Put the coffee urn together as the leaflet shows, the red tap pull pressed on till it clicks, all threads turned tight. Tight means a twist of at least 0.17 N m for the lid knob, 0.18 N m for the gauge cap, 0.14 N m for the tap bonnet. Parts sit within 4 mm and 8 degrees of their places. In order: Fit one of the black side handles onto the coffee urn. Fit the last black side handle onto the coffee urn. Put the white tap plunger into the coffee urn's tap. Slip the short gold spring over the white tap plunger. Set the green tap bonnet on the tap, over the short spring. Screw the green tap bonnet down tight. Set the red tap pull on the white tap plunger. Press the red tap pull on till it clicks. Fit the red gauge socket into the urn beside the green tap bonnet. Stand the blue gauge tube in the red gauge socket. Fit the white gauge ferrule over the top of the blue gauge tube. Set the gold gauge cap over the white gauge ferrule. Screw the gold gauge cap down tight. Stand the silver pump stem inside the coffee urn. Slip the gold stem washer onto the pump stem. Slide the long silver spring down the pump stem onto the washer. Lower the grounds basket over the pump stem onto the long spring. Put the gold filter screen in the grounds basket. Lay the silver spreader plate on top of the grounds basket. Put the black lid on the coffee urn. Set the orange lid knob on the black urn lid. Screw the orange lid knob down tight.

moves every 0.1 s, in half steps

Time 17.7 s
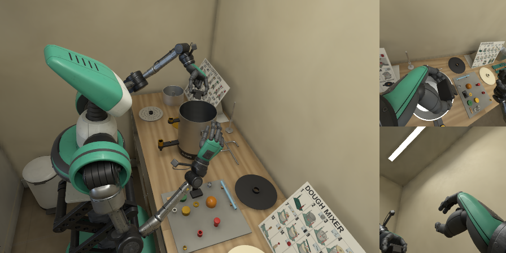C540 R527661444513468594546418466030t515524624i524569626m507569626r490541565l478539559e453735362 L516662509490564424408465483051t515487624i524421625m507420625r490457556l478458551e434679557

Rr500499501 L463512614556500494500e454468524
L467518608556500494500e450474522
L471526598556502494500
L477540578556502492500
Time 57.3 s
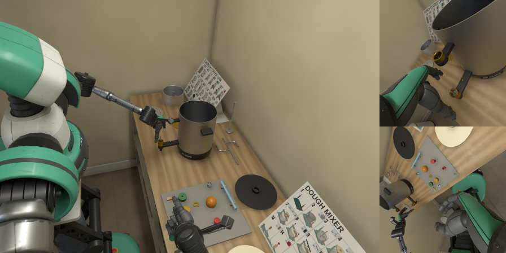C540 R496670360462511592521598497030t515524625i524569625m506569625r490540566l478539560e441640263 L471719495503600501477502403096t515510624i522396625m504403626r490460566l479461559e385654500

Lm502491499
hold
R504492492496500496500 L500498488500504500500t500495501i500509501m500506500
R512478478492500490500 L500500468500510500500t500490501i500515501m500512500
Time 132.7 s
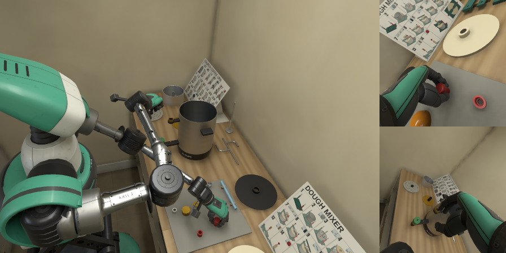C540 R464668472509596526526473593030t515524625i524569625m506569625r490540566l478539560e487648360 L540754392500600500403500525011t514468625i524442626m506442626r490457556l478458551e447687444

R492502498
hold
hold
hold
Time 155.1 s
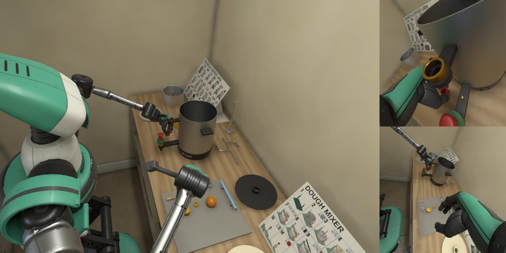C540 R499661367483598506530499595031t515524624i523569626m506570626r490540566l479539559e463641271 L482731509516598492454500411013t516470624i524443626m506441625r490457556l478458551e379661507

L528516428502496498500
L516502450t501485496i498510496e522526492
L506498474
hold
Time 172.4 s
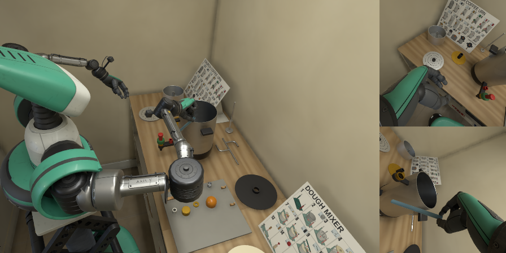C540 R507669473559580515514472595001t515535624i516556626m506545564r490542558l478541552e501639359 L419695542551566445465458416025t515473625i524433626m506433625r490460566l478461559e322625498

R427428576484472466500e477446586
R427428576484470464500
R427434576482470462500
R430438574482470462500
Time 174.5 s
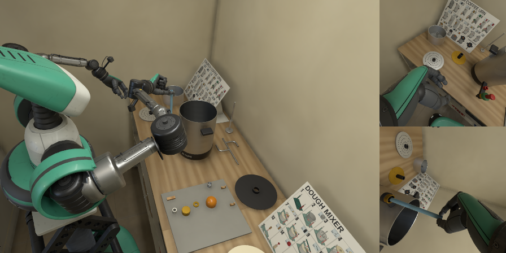C540 R482658501585544530468498595001t515535624i516556626m506545564r490542558l478541552e488626390 L419695542551566445465458416025t515473625i524433626m506433625r490460566l478461559e322625498

R500500500
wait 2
R500504500
R500510500
R500514500t502507498r500501499
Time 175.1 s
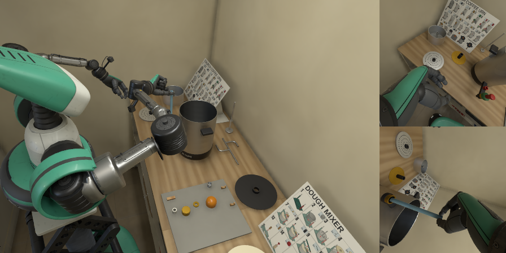C540 R482659501585544530468498595001t515535624i516556626m506545564r490542558l478541552e488627390 L419695542551566445465458416025t515473625i524433626m506433625r490460566l478461559e322625498

R500512500
R500510500
hold
R498506498
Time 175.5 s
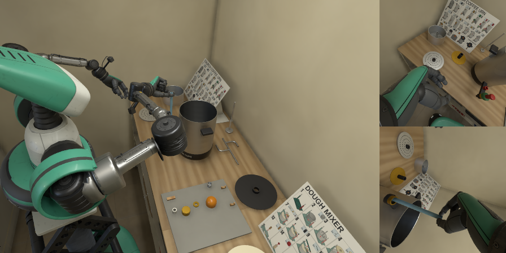C540 R482661501585544530468498595001t515535624i516556626m506545564r490542557l478541552e488628390 L419695542551566445465458416025t515473625i524433626m506433625r490460566l478461559e322625498

R500506498
hold
R500504500
hold
hold
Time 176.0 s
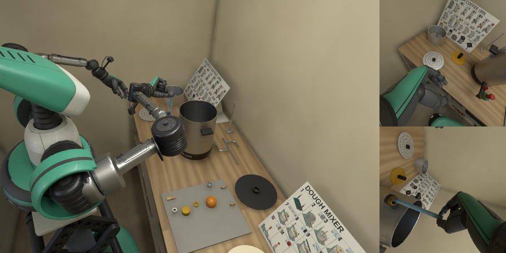C540 R482661501585543530468498595001t515535624i516556626m506545564r490542557l478541552e488628390 L419695542551566445465458416025t515473625i524433626m506433625r490460566l478461559e322625498

hold
R502498496
R504492492
hold
hold
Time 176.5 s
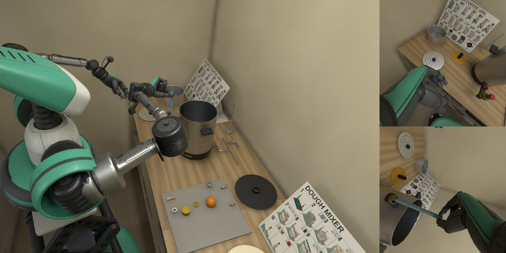C540 R482660500585544530468498595001t515535624i516556626m506545564r490542557l478541552e489628389 L419695542551566445465458416025t515473625i524433626m506433625r490460566l478461559e322625498

R500498500
hold
hold
hold
R502498498
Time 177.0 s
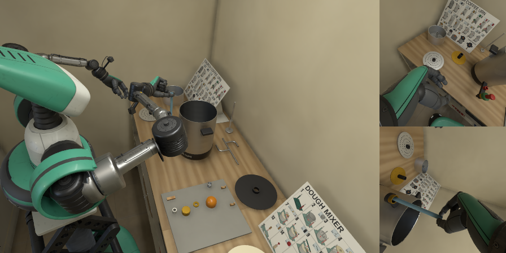C540 R482660500585544530468498595001t515535624i516556626m506545564r490542557l478541552e489628389 L419695542551566445465458416025t515473625i524433626m506433625r490460566l478461559e322625498

R504496496
hold
hold
R500498500
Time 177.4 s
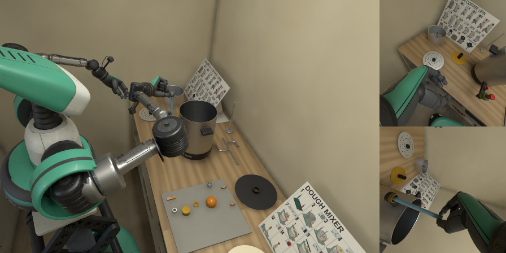C540 R483660500585544530468498595001t515535624i516556626m506545564r490542557l478541552e489627389 L419695542551566445465458416025t515473625i524433626m506433625r490460566l478461559e322625498

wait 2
R500500500
R500502500
R498506500
R498506500
R500506500
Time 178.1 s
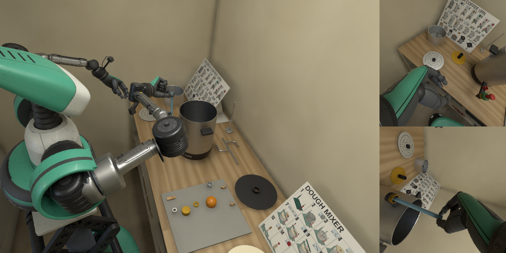C540 R483661500585544530468498595001t515535624i516556626m506545564r490542557l478541552e489628389 L419695542551566445465458416025t515473625i524433626m506433625r490460566l478461559e322625498

R500506498
hold
hold
hold
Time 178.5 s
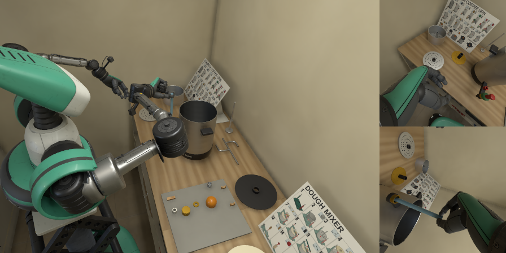C540 R483661500585544530468498595001t515535624i516556626m506545564r490542557l478541552e489628389 L419695542551566445465458416025t515473625i524433626m506433625r490460566l478461559e322625498

R500504500
R500506500
R500506500
hold
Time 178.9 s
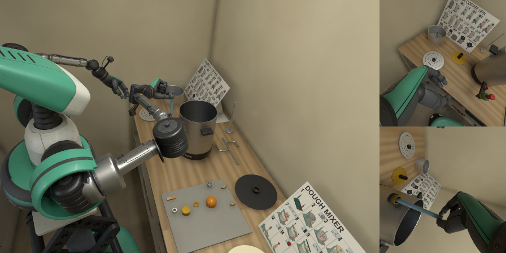C540 R483662500585544529468498595001t515535624i516556626m506545564r490542557l478541552e489629389 L419695542551566445465458416025t515473625i524433626m506433625r490460566l478461559e322625498

hold
hold
R498520500e498504506
R498540502e498514508
R498560502500500498500e498526512
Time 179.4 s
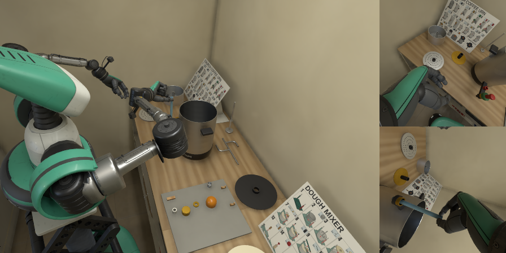C540 R482668500585544529468498595001t515535624i516556626m506545564r490542557l478541552e489630390 L419695542551566445465458416025t515473625i524433626m506433625r490460566l478461559e322625498

R498566502e500532510
R496568502498500498500
R496568500
R496568500498500498500
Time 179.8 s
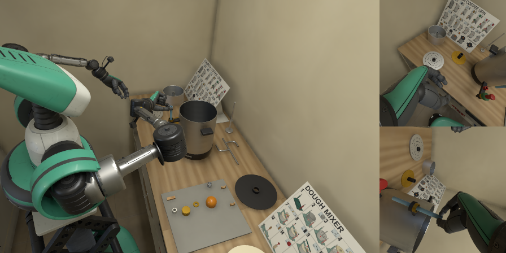C540 R482681501586543529469499595001t515535624i516556626m506545564r490542557l478541552e489637392 L419695542551566445465458416025t515473625i524433626m506433625r490460566l478461559e322625498

R496566502
R496558502
R498544500e494518508
R498524500e496506504
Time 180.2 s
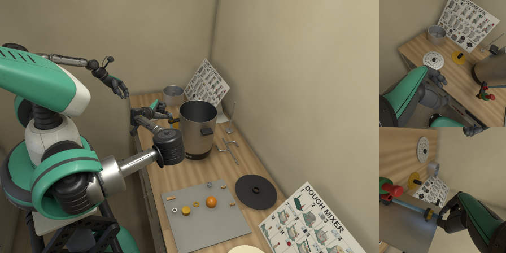C540 R482692501586542529469500595001t515535624i516556626m506545564r490542557l478541552e488643394 L419695542551566445465458416025t515473625i524433626m506433625r490460566l478461559e322625498

hold
hold
hold
hold
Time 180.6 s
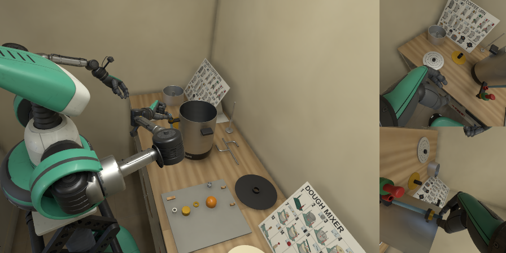C540 R481692501586543529468500595001t515535624i516556626m506545564r490542557l478541552e488643395 L419695542551566445465458416025t515473625i524433626m506433625r490460566l478461559e322625498

hold
hold
hold
hold
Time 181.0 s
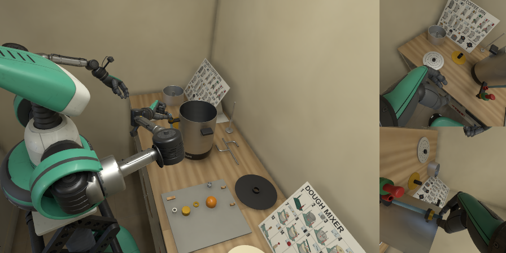C540 R481692501586543529468500595001t515535624i516556626m506545564r490542557l478541552e488643395 L419695542551566445465458416025t515473625i524433626m506433625r490460566l478461559e322625498

R502502500500500502500
R504506500498500504500
hold
hold
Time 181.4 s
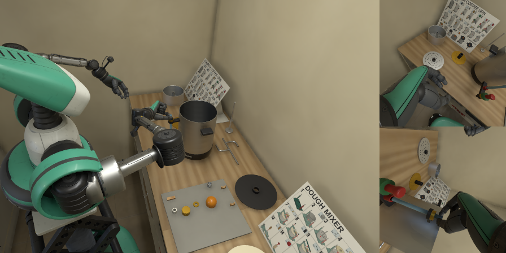C540 R482693501585544528469500595001t515535624i516556626m506545564r490542557l478541552e488644394 L419695542551566445465458416025t515473625i524433626m506433625r490460566l478461559e322625498

hold
R500502500
R500504500
hold
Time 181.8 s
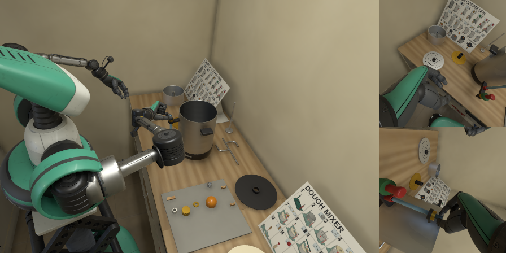C540 R482694501585544528468500595001t515535624i516556626m506545564r490542557l478541552e488644394 L419695542551566445465458416025t515473625i524433626m506433625r490460566l478461559e322625498

hold
hold
R498498500500500498500t500507498i501492497
hold
hold
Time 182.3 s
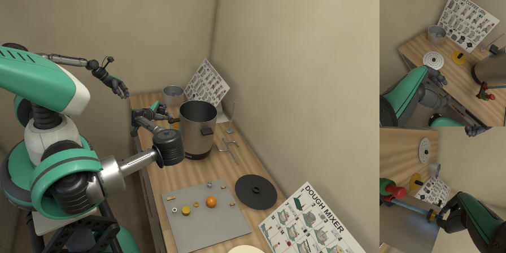C540 R482694501585544528468500595001t515535624i516556626m506545564r490542557l478541552e488644395 L419695542551566445465458416025t515473625i524433626m506433625r490460566l478461559e322625498

hold
R502500498
R502502498502500502500
hold
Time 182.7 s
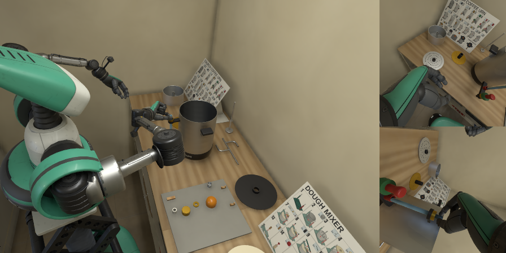C540 R482694501585544528468500595001t515535624i516556626m506545564r490542557l478541552e488644394 L419695542551566445465458416025t515473625i524433626m506433625r490460566l478461559e322625498

hold
hold
R498498498502500500500
hold
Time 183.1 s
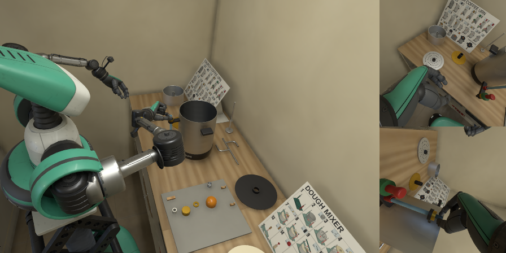C540 R482694501585544529468498595001t515535624i516556626m506545564r490542557l478541552e488644394 L419695542551566445465458416025t515473625i524433626m506433625r490460566l478461559e322625498

R500498498502500498500
hold
hold
hold
R500504500
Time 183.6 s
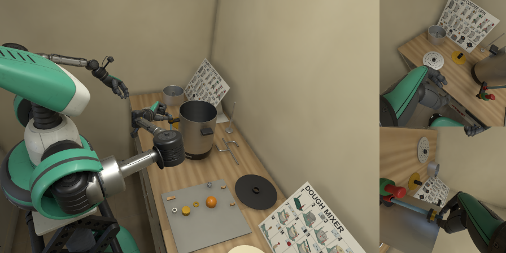C540 R482694501585543529468498595001t515535624i516556626m506545564r490542557l478541552e488645394 L419695542551566445465458416025t515473625i524433626m506433625r490460566l478461559e322625498

R500506500
hold
hold
hold
R498502500
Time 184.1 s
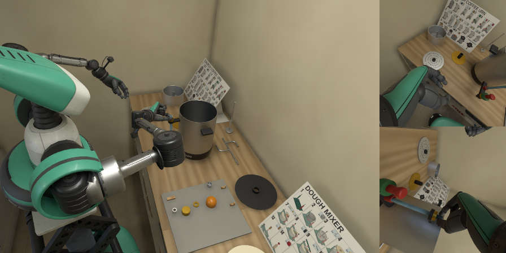C540 R482695501585543529468498595001t515535624i516556626m506545564r490542557l478541552e488645394 L419695542551566445465458416025t515473625i524433626m506433625r490460566l478461559e322625498

R500504500
R500504498
hold
hold
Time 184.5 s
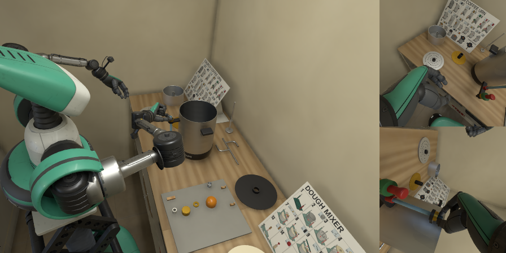C540 R482695501585543529468498595001t515535624i516556626m506545564r490542557l478541552e488646394 L419695542551566445465458416025t515473625i524433626m506433625r490460566l478461559e322625498

Rt502508498
hold
Rt501504499i501496499
R500500500t499500500i500499500
Rt500499500i500501500
Rt500498500i500501500
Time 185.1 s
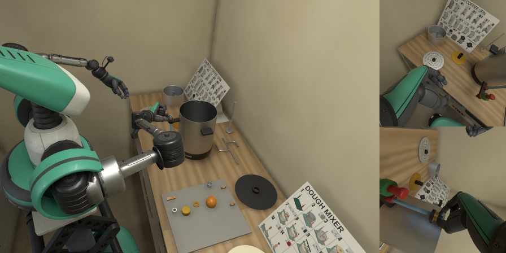C540 R482695501585543529468498595003t515534625i516557626m506545564r490542557l478541552e488646394 L419695542551566445465458416025t515473625i524433626m506433625r490460566l478461559e322625498

Rt500498500i500502500
Rt500497500i499503500
R500492500t500494500i499509500m500500502r500498502l500500502
R500482500t500496500m500497505r500499504l501497503
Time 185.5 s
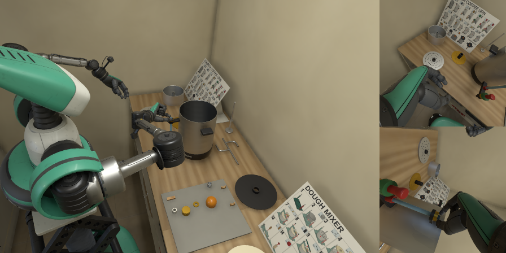C540 R482695501585543529468498595008t515530625i515561626m506545565r490542558l478541552e488645394 L419695542551566445465458416025t515473625i524433626m506433625r490460566l478461559e322625498

R500474500m500498505l501498504
R500472498m500500502r500500502l500500502
R500478498m500500502r500500502l500500502
R500486500m500500502r500500502
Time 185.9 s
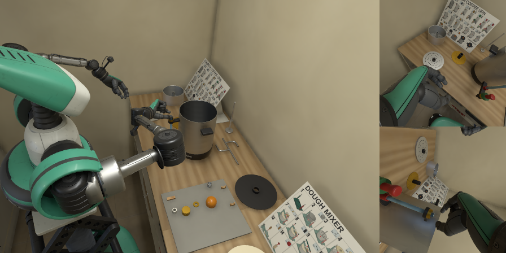C540 R482691501585543529468498595013t514528625i515567626m506543569r490541561l478540556e488643393 L419695542551566445465458416025t515473625i524433626m506433625r490460566l478461559e322625498

R500496500r500500502l500500502
Rm500500502r500500502
Rm500500502r500500502l501500502
Rm500500502l501500501
Rm500500502r500499501l501500501
Rm500501502r500499501
R500502500
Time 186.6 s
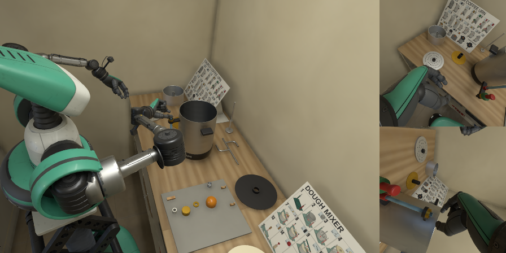C540 R482690501585543529468498595013t514527625i515567626m507543573r490541565l479539559e488643393 L419695542551566445465458416025t515473625i524433626m506433625r490460566l478461559e322625498

hold
hold
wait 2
Rt500496501i500505501m499500504
Rt500484502i500518502m499504522
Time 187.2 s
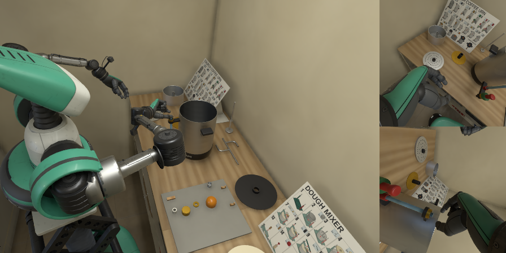C540 R482690501585543529468498595014t514527625i515568626m506544575r490540566l479540559e488643393 L419695542551566445465458416025t515473625i524433626m506433625r490460566l478461559e322625498

Rt500471501i503529500m498526543
Rt501467497i506530497m497551543
Rt501476496i506520496m500550526
Ri506510498m503534506
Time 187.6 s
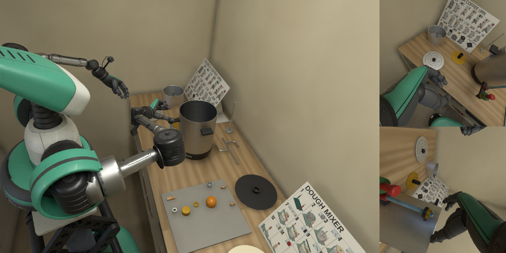C540 R482690501585543529468498595088t515492624i520602625m504589625r490540566l479540559e488643393 L419695542551566445465458416025t515473625i524433626m506433625r490460566l478461559e322625498

Rm503518500
hold
hold
R494496478498500508500t500503501i500494501m500496500
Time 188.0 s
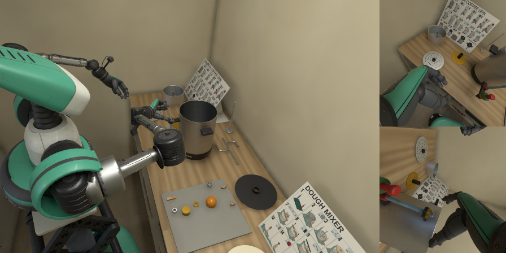C540 R482690501585543529468498595096t515488623i524606624m507606625r490540566l479540559e488643393 L419695542551566445465458416025t515473625i524433626m506433625r490460566l478461559e322625498

R488496452494498516500t500508501i500489501m500490500e524484464
R485500420490498526500t500511501i500486501m500488500e538478436
R485508400488496534500t500512500i500488500m500488500e543484418
R495518386486498538500t500512500i500488500m500488500e547492396
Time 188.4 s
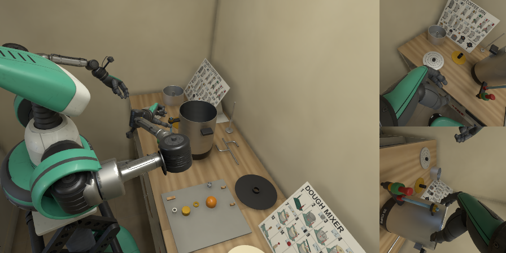C540 R479691487577557528467498594078t515499624i524590626m506593625r490540566l479540559e495640382 L419695542551566445465458416025t515473625i524433626m506433625r490460566l478461559e322625498

R509536378484498540500t500513500i500489500m500488500e543500382
R521550378484498538500t500514500i500489500m500488500e533506378
R527556382484498536500t500511500i500495500m500493500e523508374
R531560386484498534500t500503500i500496500m500495500e511508378
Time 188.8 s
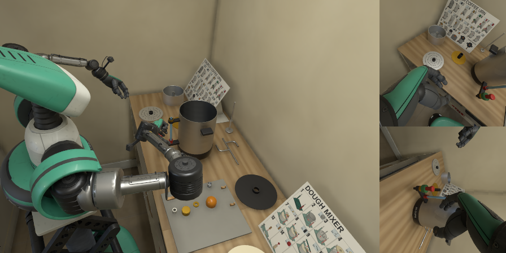C540 R481700464559577523465499594048t515515624i524577626m506579625r490540566l479540559e501641359 L419695542551566445465458416025t515473625i524433626m506433625r490460566l478461559e322625498

R535564386484498534500t500503500m500497500e501506378
R537566386486498534500t500501500i500497500e491504380
R535564388486498534500t500506499i500496499m500496499r500500498l500500498
R535564390484498534500t500501500i500499500m500499500r500500501l500499500
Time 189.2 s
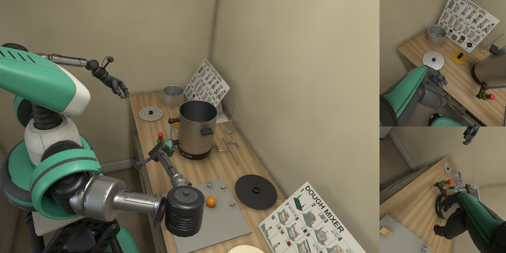C540 R487713441540590516464500593041t515518624i524574625m506575625r490540565l479540559e500642335 L419695542551566445465458416025t515473625i524433626m506433625r490460566l478461559e322625498

R535564390484498536500i500501500r500500501
R535568390484498538500l500500501e471512420
R533570394484496540500
R529576404484496538500
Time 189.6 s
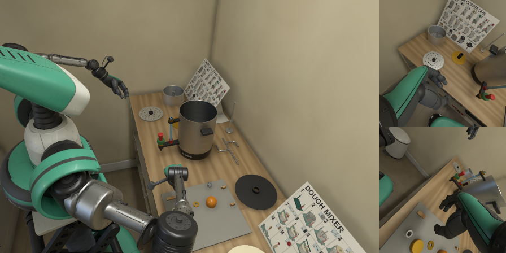C540 R492725422519598508462500593042t515518624i524575625m506575625r490540566l479539559e494644319 L419695542551566445465458416025t515473625i524433626m506433625r490460566l478461559e322625498

R523578422486496534500
R512574452490498522500
R506560482
R500536498
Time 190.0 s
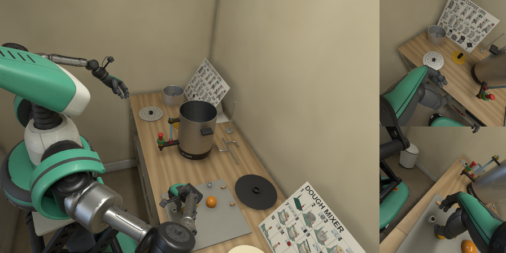C540 R495741408499600500461500592042t515518624i524575625m506575625r490540566l479539559e493650317 L419695542551566445465458416025t515473625i524433626m506433625r490460566l478461559e322625498

hold
hold
hold
R500500500
